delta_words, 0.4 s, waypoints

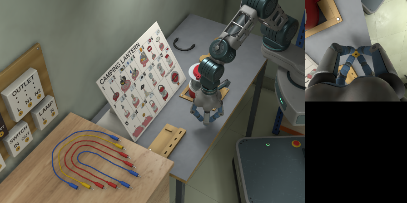R 174 1316 1139, -1 100 0, -13 0 -99, 18, tips 0 -19 156, 18 0 157, 0 18 157, -18 0 157. Base. Camera 1370, -2 73 68, 100 3 0

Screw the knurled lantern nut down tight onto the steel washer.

R up 63 away 63 ccw 34 close 14t500517491i475500485m500474484r526500484 B500500500
